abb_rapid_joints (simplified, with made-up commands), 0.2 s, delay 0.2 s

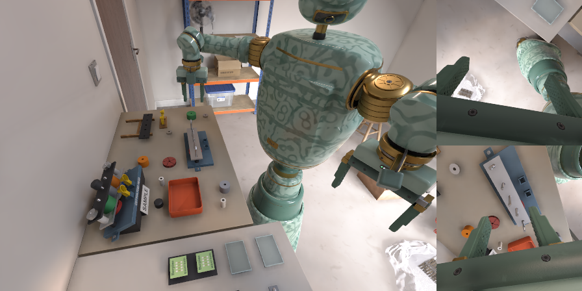R joints 92 64 -73 128 143 -127 -125, 357 -266 1139, 1 1 -100, -82 58 0, 56. L joints 72 87 -44 130 158 -139 99, 301 380 1176, 0 0 -100, 0 -100 0, 110. Torso joints 400. Base. Camera 695 433 1528, -43 -65 -63, -84 54 2
T_ROB_R: MoveAbsJ [92.0,64.1,-73.0,128.3,142.9,-126.6,-125.1], v10, fine, tool0;
T_ROB_R: g_MoveTo 55.8;
T_ROB_L: MoveAbsJ [72.0,86.7,-44.1,130.1,158.2,-139.4,98.9], v10, fine, tool0;
T_ROB_L: g_MoveTo 110.0;
Set_torso [400.0];
Set_base [0.0,0.0,0.0];

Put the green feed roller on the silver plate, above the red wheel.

T_ROB_R: MoveAbsJ [83.8,74.4,-68.9,132.8,133.4,-117.2,-130.7], v300, fine, tool0;
T_ROB_R: g_MoveTo 61.8;
T_ROB_L: MoveAbsJ [72.0,86.7,-44.1,130.2,158.3,-139.5,99.1], v10, fine, tool0;
Set_base [0.1,0.2,0.0];
